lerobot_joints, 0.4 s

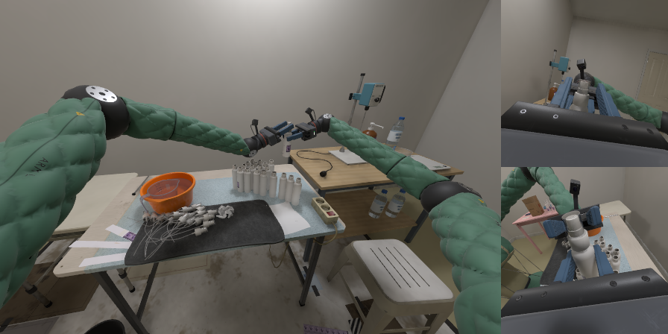R joints 75 52 -60 76 147 -80 109, 881 -327 293, -8 96 -26, 100 8 0, 34. L joints 111 5 -125 79 -82 -53 -159, 879 -322 351, 16 -90 40, -98 -17 0, 45. Torso joints 474. Camera 154 -22 541, 87 -15 -47, -17 -98 0
{"right_j1.pos": 75.5, "right_j2.pos": 52.3, "right_j3.pos": -59.6, "right_j4.pos": 76.3, "right_j5.pos": 147.4, "right_j6.pos": -80.3, "right_j7.pos": 109.0, "right_grip.pos": 31, "left_j1.pos": 110.9, "left_j2.pos": 4.5, "left_j3.pos": -124.7, "left_j4.pos": 78.9, "left_j5.pos": -82.4, "left_j6.pos": -52.9, "left_j7.pos": -158.6, "left_grip.pos": 41, "t1.pos": 474.4}

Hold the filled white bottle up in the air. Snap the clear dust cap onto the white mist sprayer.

{"right_j1.pos": 72.9, "right_j2.pos": 53.1, "right_j3.pos": -59.6, "right_j4.pos": 77.3, "right_j5.pos": 147.1, "right_j6.pos": -78.0, "right_j7.pos": 107.0, "right_grip.pos": 22, "left_j1.pos": 113.3, "left_j2.pos": 10.1, "left_j3.pos": -126.2, "left_j4.pos": 85.0, "left_j5.pos": -83.4, "left_j6.pos": -54.3, "left_j7.pos": -158.8, "left_grip.pos": 41, "t1.pos": 474.4}
